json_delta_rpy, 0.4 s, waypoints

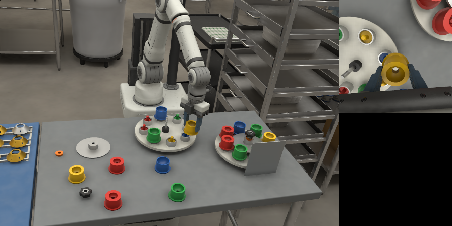R 487 103 116, 0 0 -100, 81 59 0, 50. Base. Camera 1642 -316 912, -82 23 -52, 21 97 10

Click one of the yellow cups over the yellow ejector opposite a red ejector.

{"arm": {"position": {"x": -85.4, "y": 12.4, "z": -4.2}, "rotation": {"roll": 0.1, "pitch": 0.3, "yaw": 0.0}, "grip": 0.37}, "base": {"forward": 0.1, "left": 0.0, "turn_left": 0.0}}
